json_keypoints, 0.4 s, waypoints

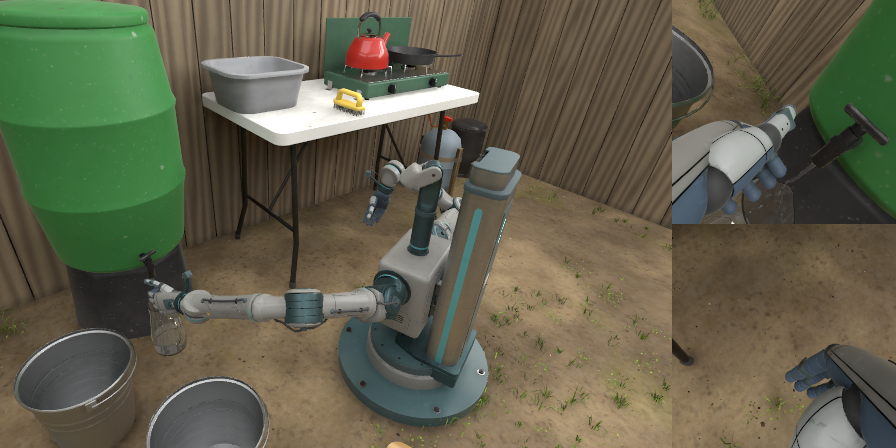R 356 -250 358, 0 70 -72, 40 -66 -64, 93, tips 15 -10 122, 21 103 119, 4 105 123, -13 105 119, -28 101 98. L 682 464 324, 66 -69 -29, -66 -72 22, 0, tips 64 -96 79, 22 -69 105, 5 -71 111, -12 -66 106, -30 -60 92. Camera -266 1083 1205, 43 -74 -51, -85 -53 6
{"right": {"points": [356.1, -333.8, 444.3, 333.6, -212.9, 394.6, 378.6, -287.2, 322.2], "thumb": [14.9, -9.7, 122.0], "index": [21.3, 103.4, 119.1], "middle": [4.0, 105.1, 122.9], "ring": [-12.5, 105.4, 119.5], "little": [-28.4, 101.5, 98.4]}, "left": {"points": [603.0, 547.1, 359.2, 675.9, 457.2, 326.0, 689.1, 471.6, 321.7], "thumb": [64.3, -95.7, 79.5], "index": [22.3, -69.5, 105.4], "middle": [5.0, -71.2, 111.4], "ring": [-11.9, -66.3, 105.6], "little": [-30.4, -60.4, 92.3]}}

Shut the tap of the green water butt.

{"right": {"points": [356.3, -333.7, 444.2, 333.8, -212.8, 394.5, 378.8, -287.1, 322.1]}, "left": {"points": [634.4, 530.1, 402.6, 677.7, 426.1, 360.2, 692.8, 437.2, 353.1], "thumb": [64.1, -95.6, 79.6], "index": [22.2, -69.2, 105.5], "middle": [5.0, -71.3, 111.5], "little": [-29.9, -60.0, 92.1]}}
